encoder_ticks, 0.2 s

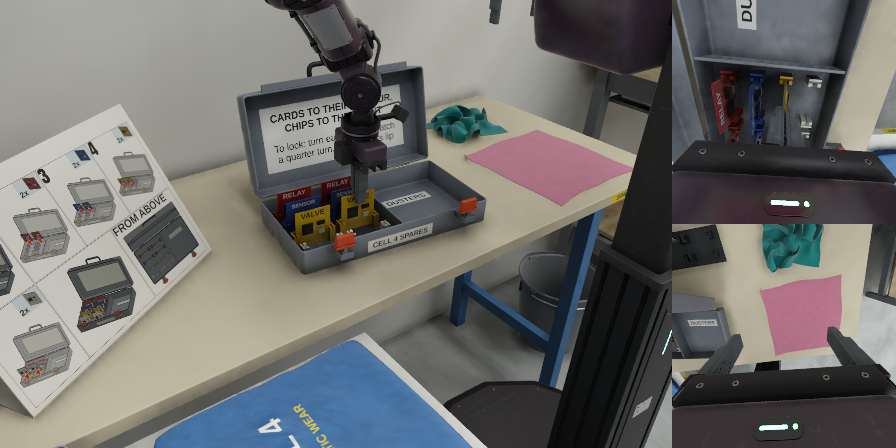R joints 120 41 -111 118 -79 19 165, 417 -153 328, 0 0 -100, 0 -100 0, 110. L joints 83 79 -124 122 -54 -22 32, 290 324 83, 0 0 -100, -100 7 0, 1. Torso joints 884. Base. Camera -532 871 638, 73 -44 -53, -52 -86 0
3409,2514,784,3393,1153,2262,3926,110,2997,2950,633,3438,1432,1801,2416,1,884,0,0,2048

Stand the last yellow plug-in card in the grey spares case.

3410,2514,784,3394,1152,2263,3926,110,2962,2943,653,3425,1447,1796,2409,0,883,0,0,2048
